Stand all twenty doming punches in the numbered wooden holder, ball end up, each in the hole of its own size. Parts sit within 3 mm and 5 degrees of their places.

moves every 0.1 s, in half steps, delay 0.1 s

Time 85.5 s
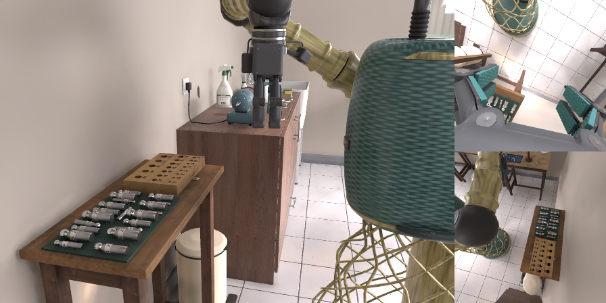C518 R520538430500600500491500400112e511479549

hold
B500500506
B500500521
R502500498 B500500539
B500500549
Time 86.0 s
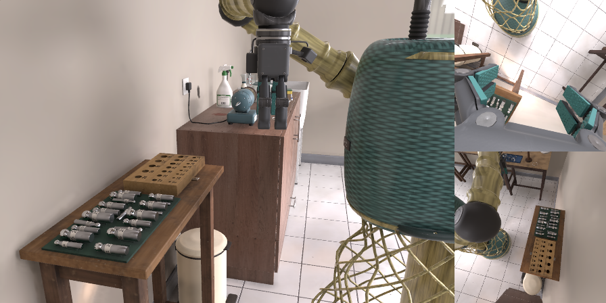C518 R523538425500600500495500400112e509479546

R502500496 B500500549
B500500539
B500500522
R498500502
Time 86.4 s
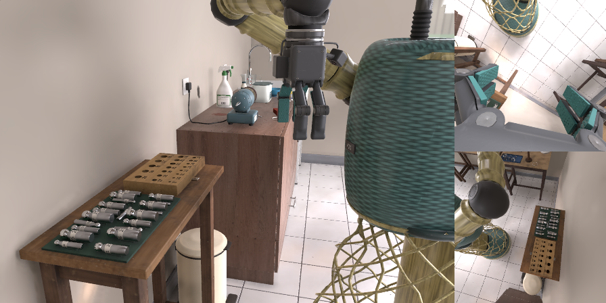C518 R533538411500600501508501400112e504478528

R498500504
hold
hold
hold
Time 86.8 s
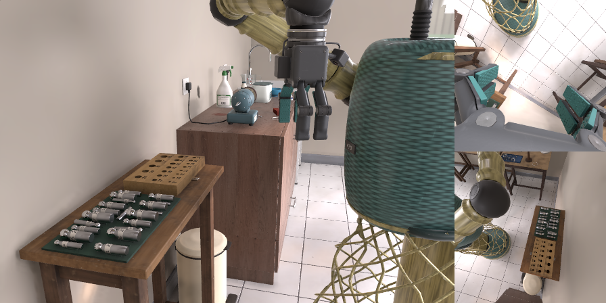C518 R533538411500600500509500400112e504479527

R500494500
R500482500e500482500
R500466500e500464500
R502454500e500454500
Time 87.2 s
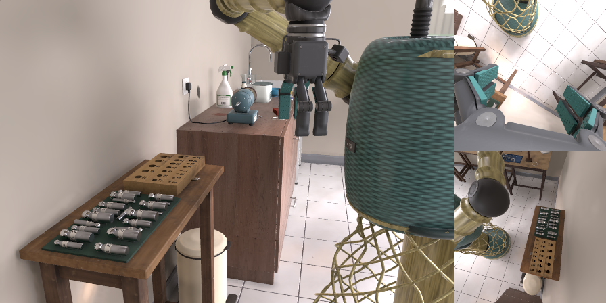C518 R533535411500600500509500400112e504477527

R502446500e502452500
R500448500e502454500
R500456500e500458500
R500460500e500460500
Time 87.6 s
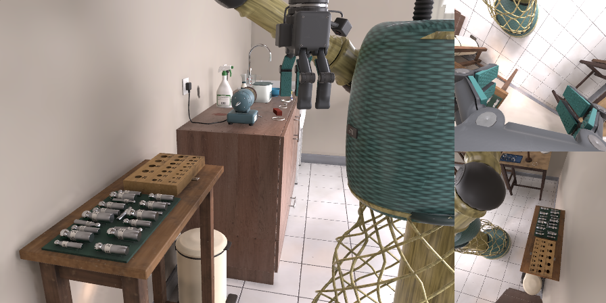C518 R533524411500600500509500400112e504467527

R500460500e500460500
R502460498e500460498
R502464498e498462498
R500474498e496466498
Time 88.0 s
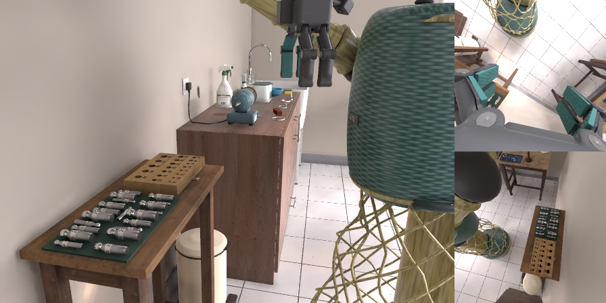C518 R533515411500600500509500400112e504458527

R500488500
hold
hold
hold
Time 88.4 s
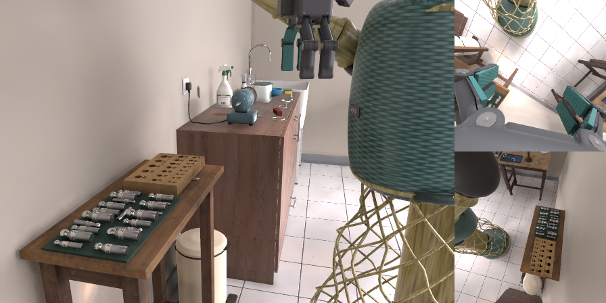C518 R533513411500600500509500400112e503454527

hold
R485514510500502500460
R467530524500510500460
R445548542500528498460
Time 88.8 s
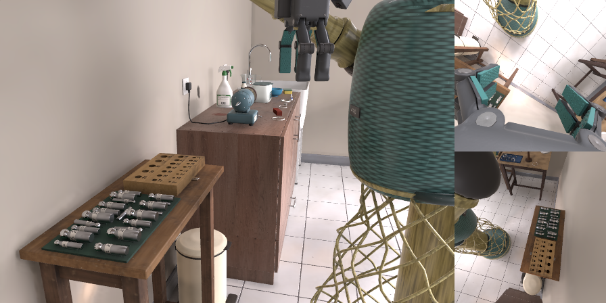C518 R531515412500600500507500400102e503454528

R434556551502546498460
R434558549502558498463
R443552544502564500500
R445550542504566500500
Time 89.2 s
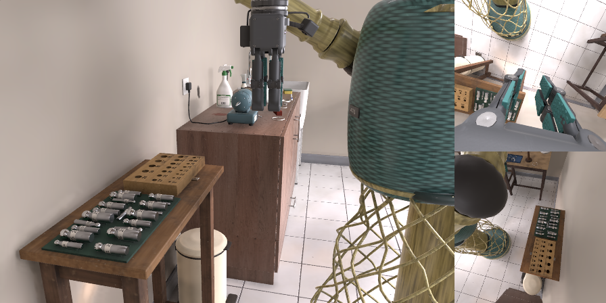C518 R517527422502600501471502404032e500458538

R443548544504564500500
R440548545502564500500
R443550544502566500500
R445550542504566500500
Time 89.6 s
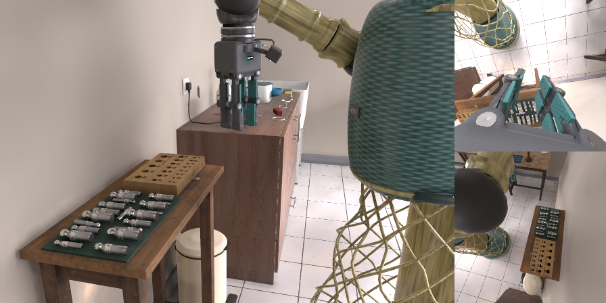C518 R505538431503600502429504430032e499458547

R445550542504564500500
R445548542504564500500
R443550544504566500500
R445550542504564500500
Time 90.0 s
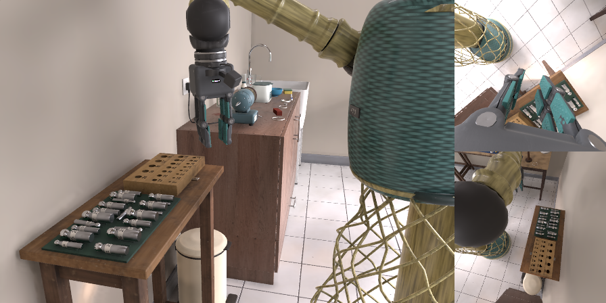C518 R493549440505600504404505472032e498459553

R445550542506564503500
R445550542506564503500
R445548540506564503500
R445548540506564503500
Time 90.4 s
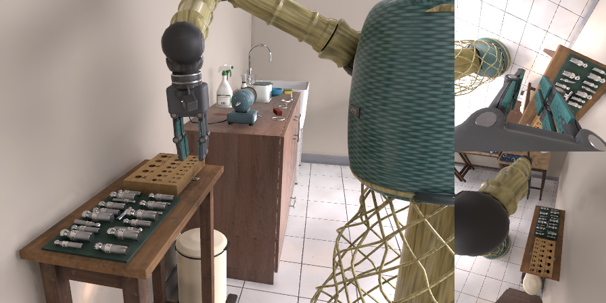C518 R480561449506600505402505521032e498460556

R445550542506564503500
R445550544506564503500e498504502
R445550542506562503500
R445550540507564505500
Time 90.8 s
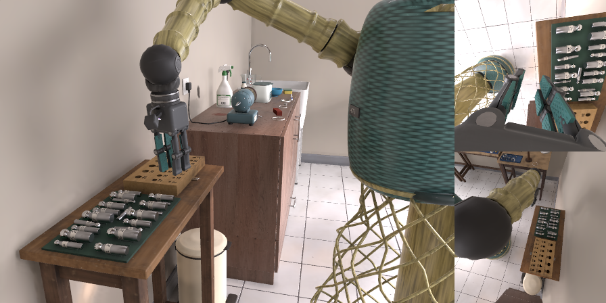C518 R468572459508599507424502565032e497462557

R445552540507564505500
R445550542507564505500
R445550544507564505500
R447550540507564505500
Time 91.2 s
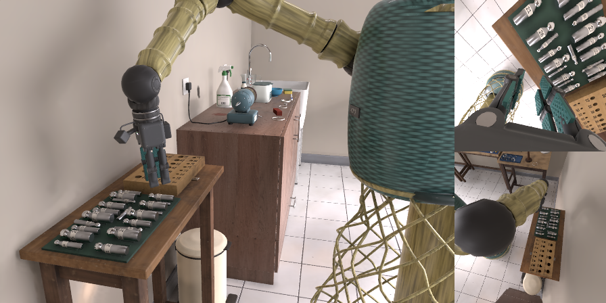C518 R456583467509599508463496593032e495465556

R443552540507564505500
R441556543507560505500
R438562547507556505500
R445558542506538505500
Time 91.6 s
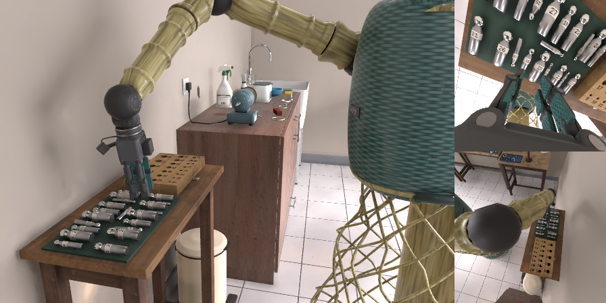C518 R443595477511599510510489599032e493471554

R458548531502518502500
R478526516500506502500
hold
hold
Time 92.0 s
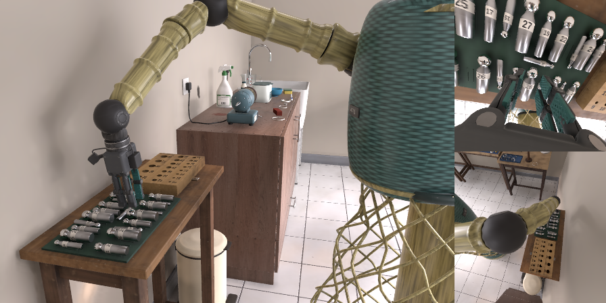C518 R435604482511599509524488596032e490478554

R502498500
hold
hold
R502508504492500503500
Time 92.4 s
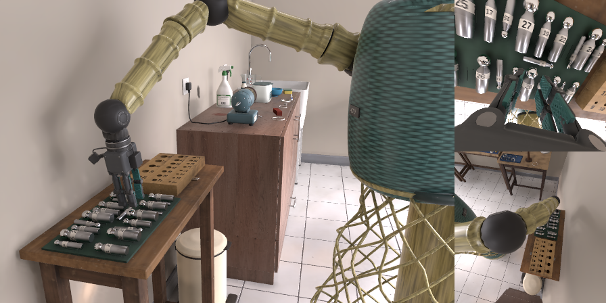C518 R435604482511599510524488596032e490478554

R503516506481500504500
R503520512475500505500
R503522512473502507500e503514565
R501526508479502506500e502518551
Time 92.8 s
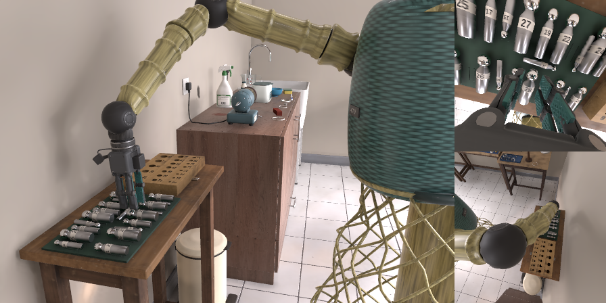C518 R436607484507600496524502597032e490480563

R502530504486500502500e498524532
R502530500e496522514
R500526500
R500516500
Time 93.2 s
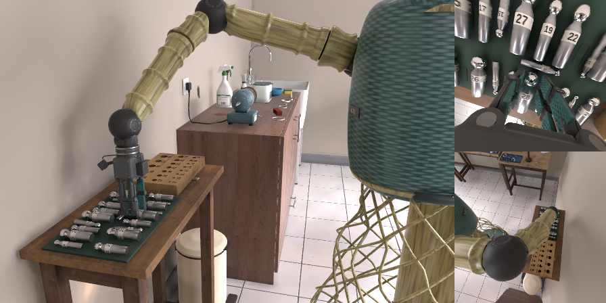C518 R436614485506599487525511596032e490484570

R500510498
hold
hold
hold
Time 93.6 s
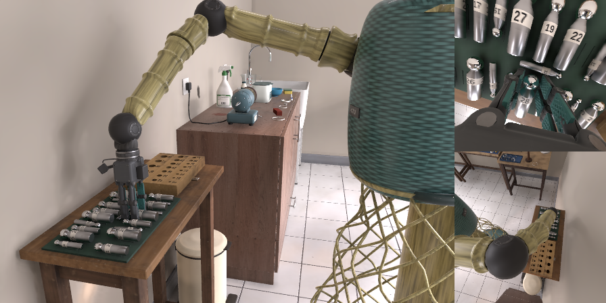C518 R436616485506599487525511596032e489486569

hold
R500500498500500502468
R500500498
hold
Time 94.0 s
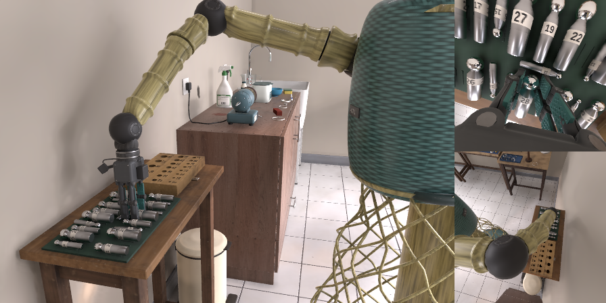C518 R436616485505599487524512596027e489486569

hold
R502488502
R502468504
R502442518501500506500
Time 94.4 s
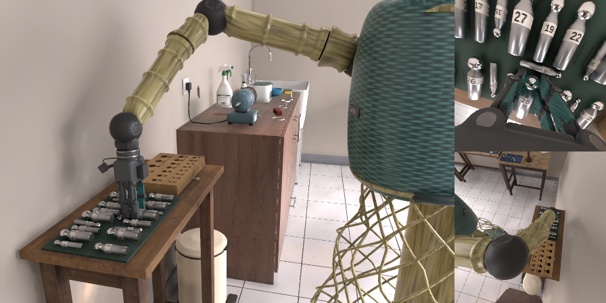C518 R436615485505599487525511596027e490485569

R505420543504502515500
R506420567505502523500
R507436581509502529500
R506452587510500533500
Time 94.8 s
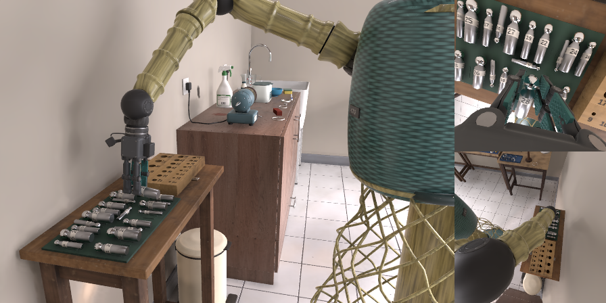C518 R437600496491599490524512596027e496470575

R506460587512500536500
R506464585512502534500
R507470575511504529500
R506476567509502525500
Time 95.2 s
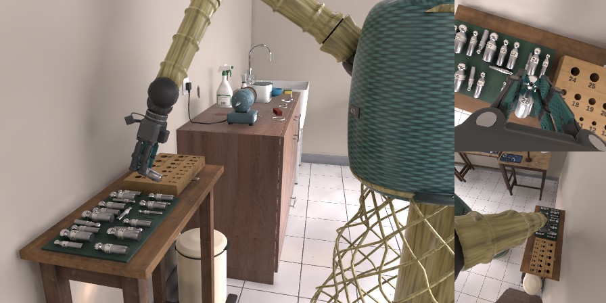C518 R437592514465594497522511597027e508446572

R508480567509502523500e524474521
R508480571509502525500e515502578
R505480577511502527500e515516600
R507478581510502531500e518524607
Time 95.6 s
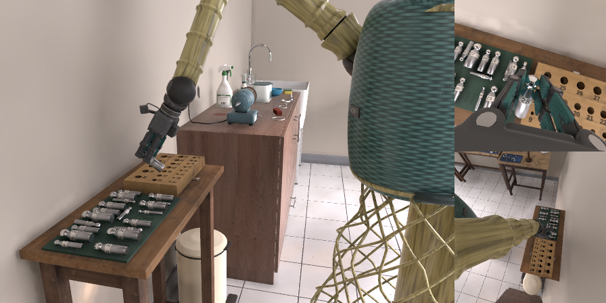C518 R438588530447585504521509597027e514439575

R508476586512502536500
R508474589512502538500
R507478593512502536500e523536595
R507482595512504536500e522538585
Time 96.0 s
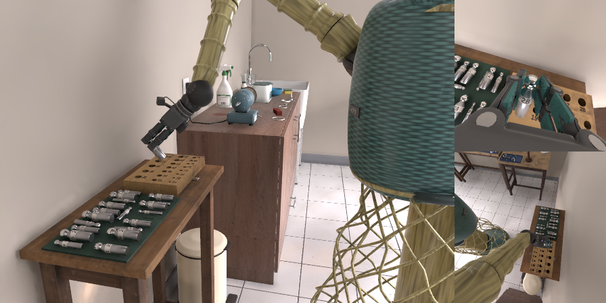C518 R439582549426567511521507598027e518445599

R509484596514504536500e521542579
R511488596514504536500e520546573
R509492596514504538500e516550568
R509502596514504538500e511558562
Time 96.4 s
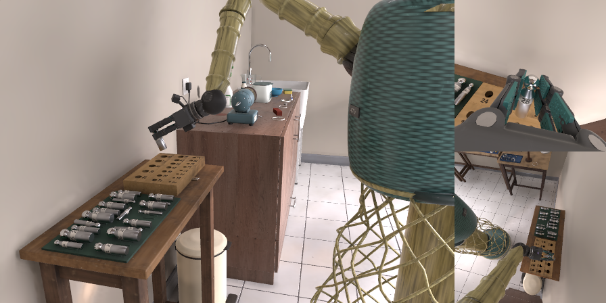C518 R441579570412543518522504598027e523454617

R507514593514504536500e504566555
R506532585512504534500e498586556
R507550575510504531500e489600547
R506560551508502521500e479586524
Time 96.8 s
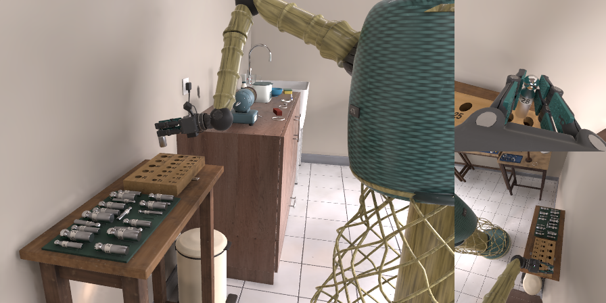C518 R442584590404517524524501597027e525469631

R505558525505500511500e475564503
R504532504
R502508498
hold
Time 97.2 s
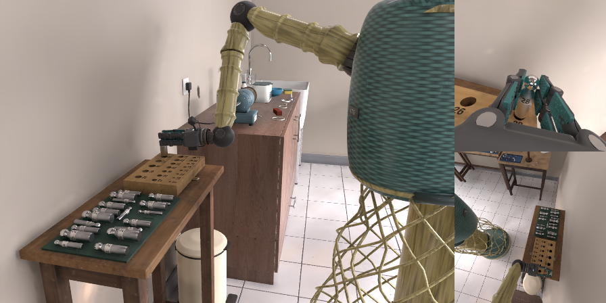C518 R443594595403509524524500597027e521483633

hold
R500506496500502502500
R500512496500502504500
R500510496
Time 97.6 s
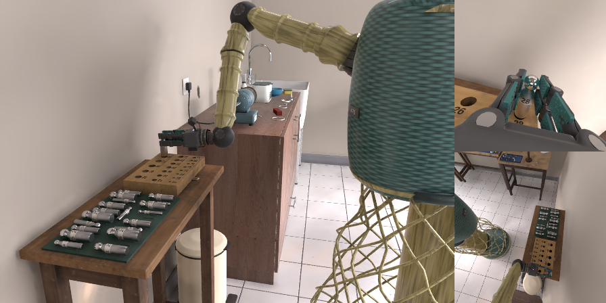C518 R443595595404508525525501597027e520484633

R500504498
R500502498
hold
hold
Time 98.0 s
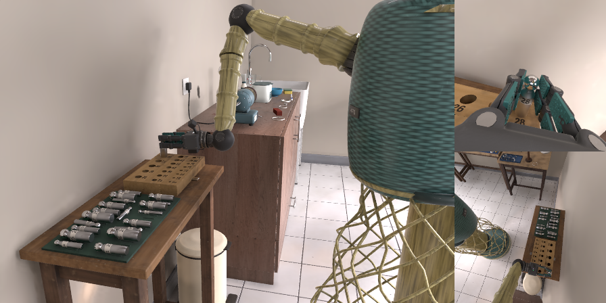C518 R442597595404508525526501597027e519486633

hold
R500510498
R500522498
R500528498
R502524498e487520492
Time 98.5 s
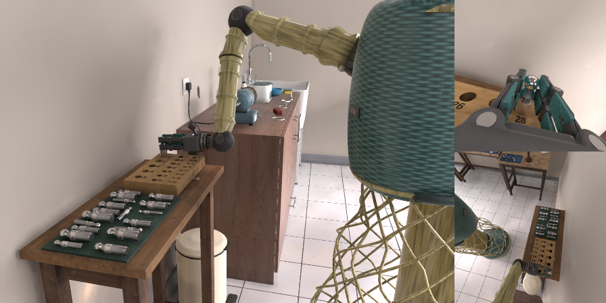C518 R442599595404508526526501597027e518488632

R502514498e489510491
Re496504498
hold
hold
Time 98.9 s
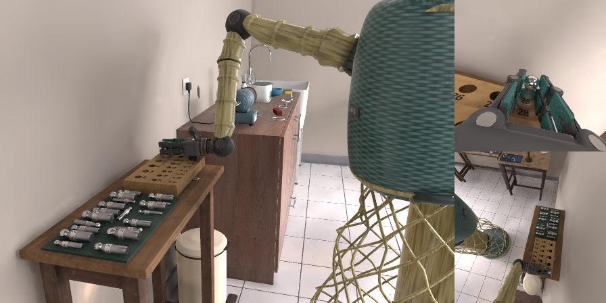C518 R442603595404508525526500597027e516491631

R500498498500500500510
R500498498500500500506
R502498500
hold
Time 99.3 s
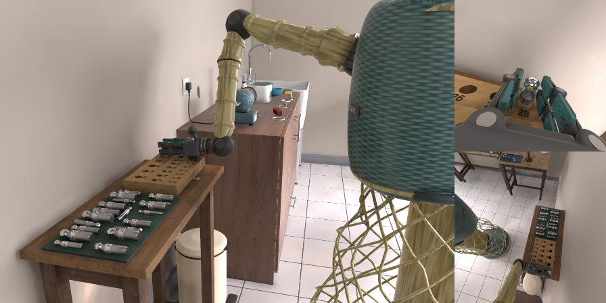C518 R442603595404508525526501597037e516491631

R504498498
R519490494
R536480486500500498500
R546470467501502494500
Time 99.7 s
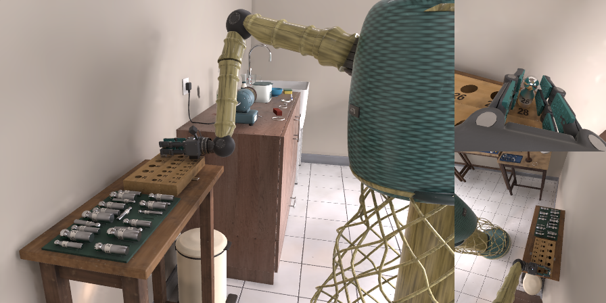C518 R444602595404508525526501597033e517490632

R543470445499504488500e498466484
R521482420499506478500e482464464
R496492399497506470500e468466444
R482500391496506467500e460466431
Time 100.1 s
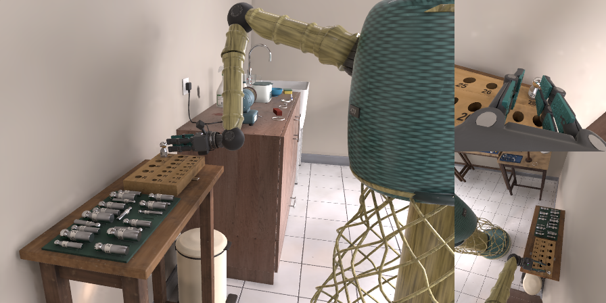C518 R452597584405517528528499596033e516484629

R480502391496506465500
R480502391496506463500
R478500393496506463500
R478500391496506465500e467468420
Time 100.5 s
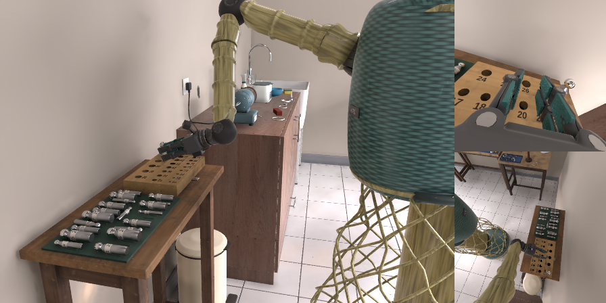C518 R448598561414541531531493595033e508477614

R478502393496506465500e469472418
R478504393494504463500e474478425
R478502395494504463500
R478502395494504465500
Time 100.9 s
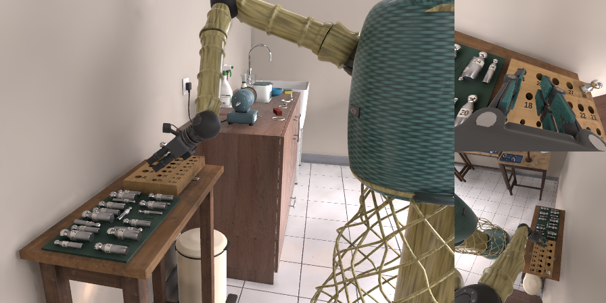C518 R444599537430563533533487594033e501472596

R478502393494504465500
R478502395494504465500
R478502395492504465500
R480504395492504465500
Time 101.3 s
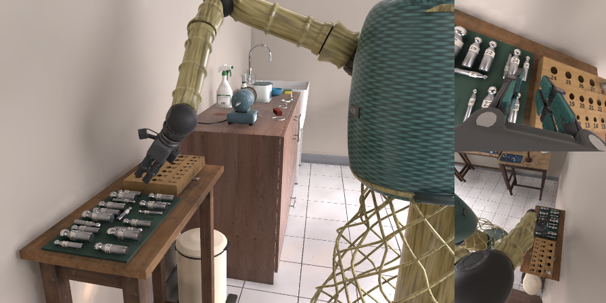C518 R439599514450580533532481593033e496472579

R478504395492504465500
R478506395494504465500
R478506397492504465500
R478506397492504467500
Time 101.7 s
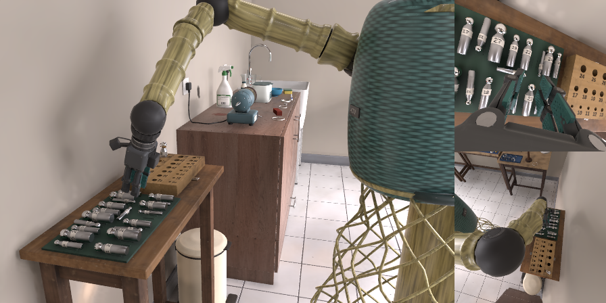C518 R435600491475592530529477593033e490480564

R478508397492502469500
R480510395493502471500
R479512399493502475500
R483514418496502485500
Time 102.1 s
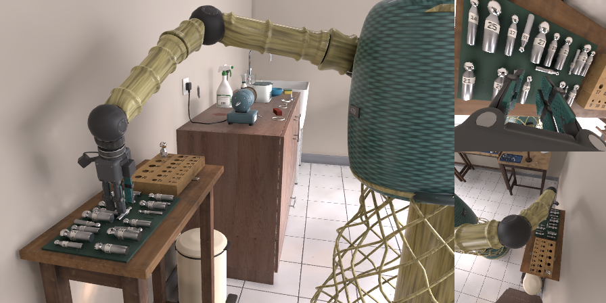C518 R430602468500597526526475593033e486494547

R487516440498500496500
R494510469
R499502490
hold
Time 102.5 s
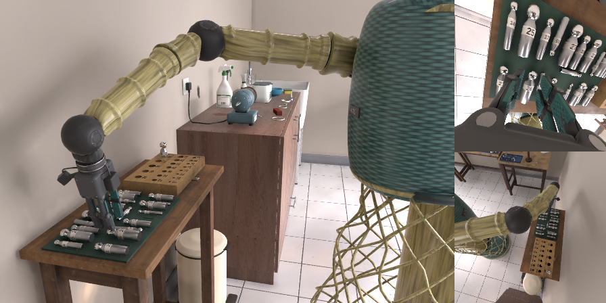C518 R428605455508597524524475594033e486504533

hold
hold
hold
R501512506
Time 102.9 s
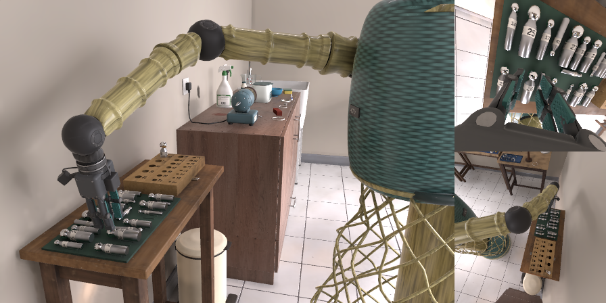C518 R428605455507597524524475594033e486503533

R502526514
R502534516498500498500
R503534512
R503532508
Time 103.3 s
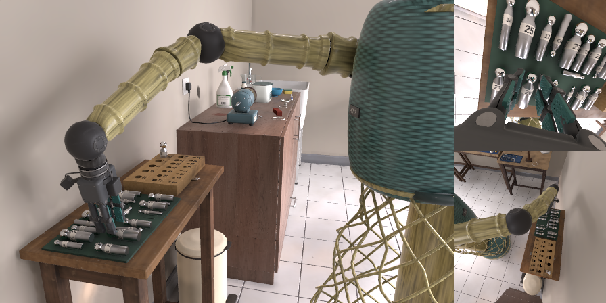C518 R428609457507597523524476594033e485506535

R504526504
R502516504
R502510502
hold
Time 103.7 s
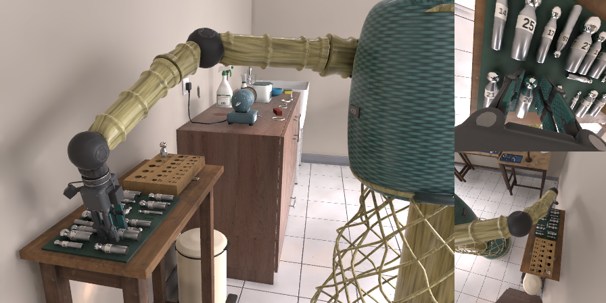C518 R428615458508597523524476594033e485509536

hold
R500498500
hold
R500500498
hold
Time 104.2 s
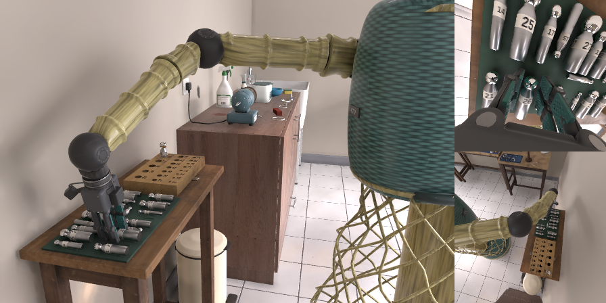C518 R428616459508597523524476594033e485509536

R500500498500500500467
hold
hold
hold
